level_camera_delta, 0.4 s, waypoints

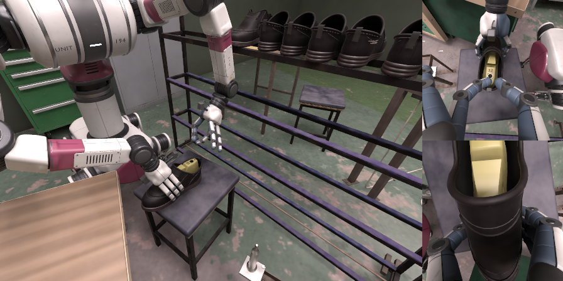R -171 600 533, 23 95 23, 70 1 -72, 82, tips 0 -48 145, 23 48 147, 0 51 147, -23 52 147. L -60 461 644, -50 71 -49, -70 0 71, 4, tips 0 13 145, 23 -101 130, 0 -9 147, -23 -102 130. Camera 1120, -1 59 81, 100 1 0

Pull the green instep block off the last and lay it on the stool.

R500498500500500500485t500541491i500479499m500478499r500479500 L495510495498500502521t500512500i500499499m500485500r500499499
